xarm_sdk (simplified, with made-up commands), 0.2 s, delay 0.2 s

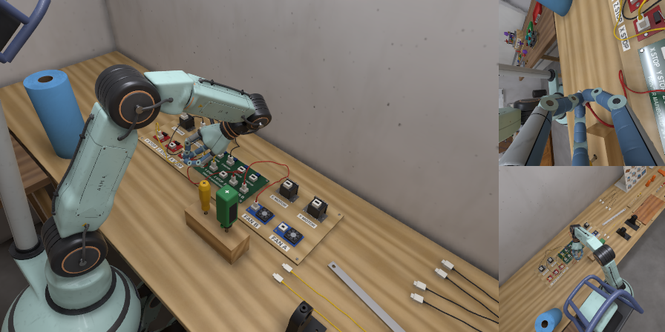R 331 40 1008, -55 53 -65, 36 -55 -76, 2, tips 0 -4 145, 11 3 146, -12 3 145. Base. Camera -100 -582 1679, 55 48 -69, 69 -73 4
arm.set_servo_cartesian([331.2, 39.5, 1008.1, -130.5, 6.4, 41.0])
arm.set_gripper_position(12)
arm.move_thumb(0.0, -4.1, 144.7)
arm.move_index(10.5, 2.8, 145.8)
arm.move_middle(-11.6, 2.9, 145.4)
base.move(0.0, 0.0, 0.0)

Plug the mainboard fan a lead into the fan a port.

arm.set_servo_cartesian([344.1, -0.7, 1009.3, -138.6, 17.7, 28.4])
arm.set_gripper_position(34)
arm.move_thumb(1.0, 2.2, 141.4)
arm.move_index(-15.4, -4.2, 128.8)
arm.move_middle(14.3, -4.1, 127.7)
